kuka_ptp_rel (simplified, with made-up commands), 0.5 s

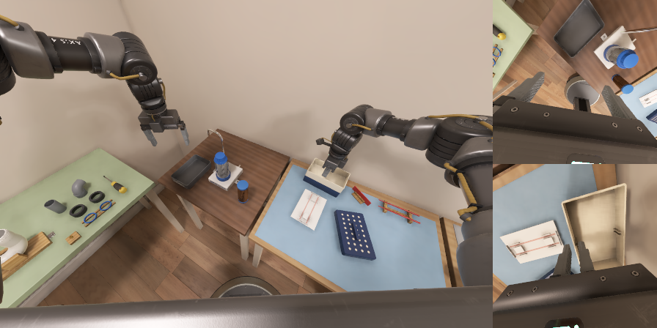R joints 86 40 -105 75 -72 1 76, 579 -383 123, 1 0 -100, 76 -65 1, 15. L joints 118 23 -128 83 -66 28 148, 601 261 310, 0 0 -100, 0 -100 0, 110. Torso joints 785. Base. Camera 128 -3 715, 66 -2 -75, -4 -100 0

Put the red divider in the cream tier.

R: PTP_REL {A1 1.87, A2 9.13, A3 -2.84, A4 1.35, A5 1.59, A6 1.64, A7 6.02}
R: GRIP(18.1)
L: PTP_REL {A1 0.11, A2 0.08, A3 -0.02, A4 -0.02, A5 -0.06, A6 0.11, A7 -0.13}
SET_torso({t1 -1.3})
